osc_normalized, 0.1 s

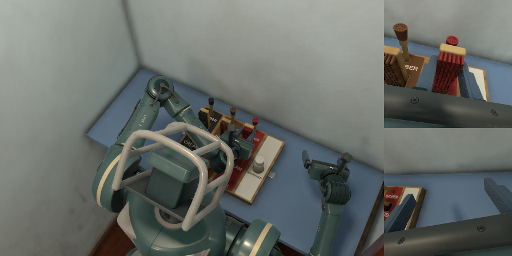R 502 -249 127, 74 40 -54, 35 -92 -19, 110. L 476 15 119, 90 1 -43, 1 -100 0, 33. Base. Camera -233 -288 1369, 42 33 -84, 52 -85 -7

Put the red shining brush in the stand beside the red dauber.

[0.000, 0.000, 0.000, 0.000, 0.000, 0.000, -1.00, 0.000, -0.003, -0.014, 0.007, 0.000, -0.007, 0.61, 0.000, 0.000, 0.000]
